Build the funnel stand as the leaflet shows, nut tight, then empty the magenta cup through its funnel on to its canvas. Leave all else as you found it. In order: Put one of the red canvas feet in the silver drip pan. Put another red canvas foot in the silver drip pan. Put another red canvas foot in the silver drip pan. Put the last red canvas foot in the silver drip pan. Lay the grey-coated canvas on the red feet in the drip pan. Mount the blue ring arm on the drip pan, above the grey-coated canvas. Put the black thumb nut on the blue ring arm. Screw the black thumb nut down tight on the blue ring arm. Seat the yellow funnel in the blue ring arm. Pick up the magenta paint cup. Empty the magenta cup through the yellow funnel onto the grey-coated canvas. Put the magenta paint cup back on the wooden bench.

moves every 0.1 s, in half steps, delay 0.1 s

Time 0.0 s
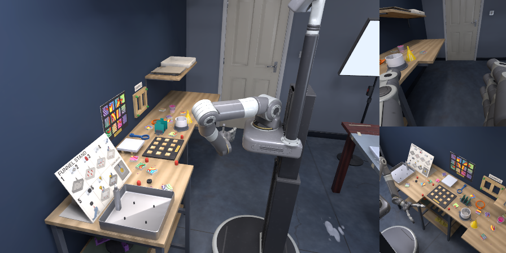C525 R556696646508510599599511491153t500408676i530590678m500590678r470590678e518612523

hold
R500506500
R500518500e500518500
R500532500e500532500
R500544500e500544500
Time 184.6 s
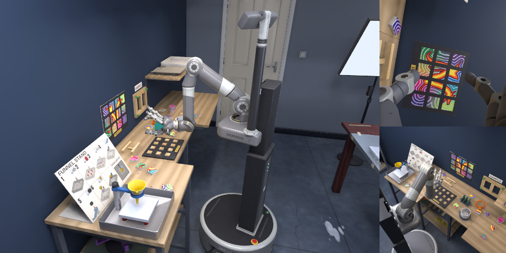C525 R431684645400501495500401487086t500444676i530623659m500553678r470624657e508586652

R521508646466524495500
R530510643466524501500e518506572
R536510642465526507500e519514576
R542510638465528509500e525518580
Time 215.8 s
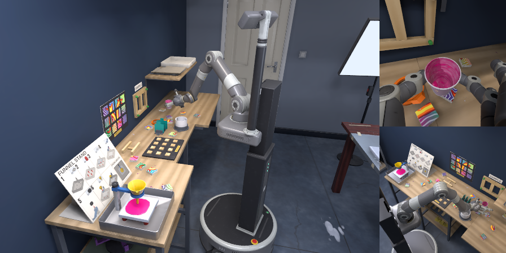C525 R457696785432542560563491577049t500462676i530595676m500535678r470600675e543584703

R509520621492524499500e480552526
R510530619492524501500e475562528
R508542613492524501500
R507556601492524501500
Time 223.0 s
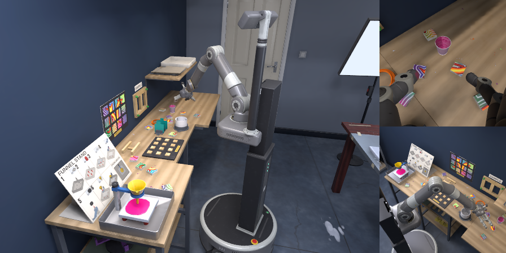C525 R482693795464571561586500551090t500442676i530624658m500556679r470625657e543574693

done
